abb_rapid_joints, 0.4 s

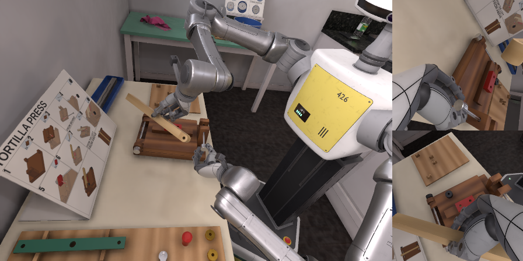R joints 91 51 -84 120 84 -100 -104, 627 -182 209, 72 -18 -67, -67 -39 -63, 19, tips 16 33 134, 25 69 135, 7 69 135, -11 47 60. L joints 37 38 -49 106 -101 46 -80, 473 -84 105, -32 -94 -9, -63 14 77, 17, tips 16 -35 134, 26 -68 135, 7 -68 135, -12 -47 60. Torso joints 684. Base. Camera 751 352 663, -34 -65 -68, -93 33 15
T_ROB_R: MoveAbsJ [91.3,51.1,-83.8,119.7,83.8,-99.8,-104.5], vmax, fine, tool0;
T_ROB_R: g_MoveTo 19.2;
T_ROB_R: Set_thumb [15.7,33.4,134.0];
T_ROB_R: Set_index [25.3,69.0,135.3];
T_ROB_R: Set_middle [6.8,68.7,135.5];
T_ROB_R: Set_ring [-10.7,46.8,60.1];
T_ROB_L: MoveAbsJ [37.2,37.6,-48.9,106.3,-100.7,45.6,-80.2], vmax, fine, tool0;
T_ROB_L: g_MoveTo 16.9;
T_ROB_L: Set_thumb [16.0,-34.9,133.8];
T_ROB_L: Set_index [26.2,-67.9,134.6];
T_ROB_L: Set_middle [7.1,-68.1,135.3];
T_ROB_L: Set_ring [-11.5,-47.0,60.3];
Set_torso [684.4];
Set_base [0.0,0.0,0.0];

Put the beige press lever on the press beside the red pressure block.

T_ROB_R: MoveAbsJ [99.6,51.6,-101.0,126.8,84.7,-100.7,-127.2], vmax, fine, tool0;
T_ROB_R: g_MoveTo 4.3;
T_ROB_R: Set_thumb [16.8,60.4,124.0];
T_ROB_R: Set_index [23.8,55.2,130.4];
T_ROB_R: Set_middle [5.6,54.0,129.4];
T_ROB_R: Set_ring [-10.7,46.2,60.2];
T_ROB_L: MoveAbsJ [37.1,37.5,-49.0,106.1,-100.8,45.5,-80.3], vmax, fine, tool0;
T_ROB_L: g_MoveTo 1.8;
T_ROB_L: Set_thumb [14.0,-50.9,128.8];
T_ROB_L: Set_index [24.7,-61.1,132.5];
T_ROB_L: Set_middle [6.8,-58.2,131.3];
T_ROB_L: Set_ring [-11.6,-47.0,60.3];
Set_torso [686.1];
